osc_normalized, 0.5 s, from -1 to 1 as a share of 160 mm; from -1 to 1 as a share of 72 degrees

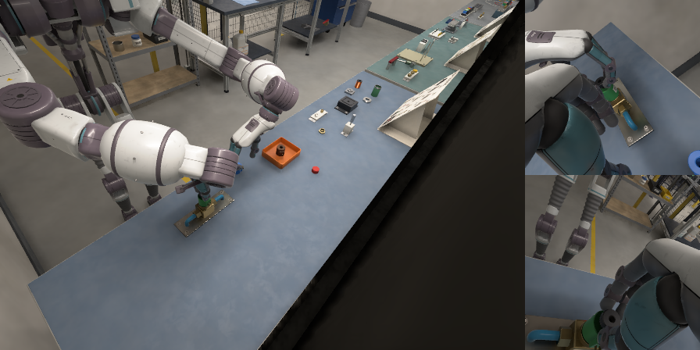R 751 66 126, 0 0 -100, -96 29 0, 20, tips 21 37 154, 34 77 155, 9 77 155. L 747 245 165, 1 0 -100, 0 100 0, 52, tips 21 -22 153, 30 -94 155, 6 -94 155. Camera 1213 -183 804, -43 50 -75, 68 73 9

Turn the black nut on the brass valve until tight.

[0.000, 0.001, 0.000, -0.005, -0.002, -0.724, 0.96, 0.001, 0.036, -0.013, -0.003, -0.026, -0.010, 0.000, -0.017, -0.009, 0.000, 0.001, 0.000, 0.000, 0.000, 0.000, 0.13, 0.000, 0.000, 0.000, 0.000, 0.000, 0.000, 0.000, 0.000, 0.000]
